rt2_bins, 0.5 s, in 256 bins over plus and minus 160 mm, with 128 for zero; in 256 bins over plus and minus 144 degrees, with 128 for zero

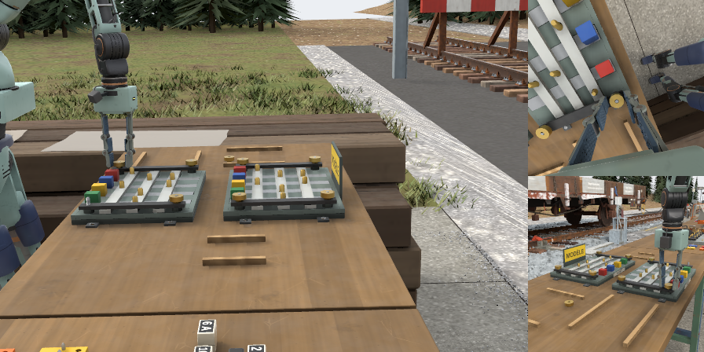R 398 -167 63, -1 -1 -100, -98 19 0, 37. Base. Camera 742 -1950 439, 1 97 -24, 100 -2 -2

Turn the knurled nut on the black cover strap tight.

0 128 129 127 129 128 185 187 128 128 128
